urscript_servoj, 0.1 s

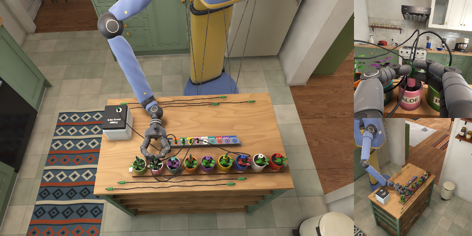R joints 48 68 -106 81 63 -31 169, 814 -767 1008, 94 -34 3, -34 -94 2, 3, tips 0 -15 159, 15 9 161, -15 12 161. Torso joints 914. Base. Camera 1235 -769 2071, -48 15 -87, 37 93 -4
servoj([0.8420, 1.1895, -1.8469, 1.4155, 1.0967, -0.5435, 2.9550])
rq_move(251)
set_thumb([0.000, -0.015, 0.159])
set_index([0.015, 0.009, 0.161])
set_middle([-0.015, 0.012, 0.161])
set_torso([0.914])
set_base([0.000, 0.000, 0.0000])

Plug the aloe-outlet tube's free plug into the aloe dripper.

servoj([0.8325, 1.1772, -1.8459, 1.3981, 1.1013, -0.5419, 2.9592])
rq_move(255)
set_thumb([0.000, 0.009, 0.142])
set_index([0.015, -0.010, 0.148])
set_middle([-0.015, -0.009, 0.148])
set_base([0.000, 0.000, 0.0002])
